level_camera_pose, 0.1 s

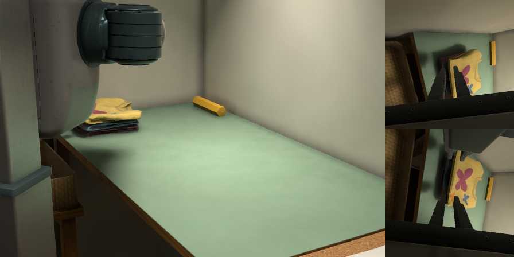R -358 471 1725, 48 68 55, 61 -71 35, 20. L -416 471 1827, 59 70 40, 61 -71 35, 20. Base. Camera 1332, 0 29 96, 100 0 0
R411618681548568555561429535020 L396618707559570540561429535020 B500500500

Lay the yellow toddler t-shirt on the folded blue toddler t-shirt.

R410617681 L395617706559570540561429535020
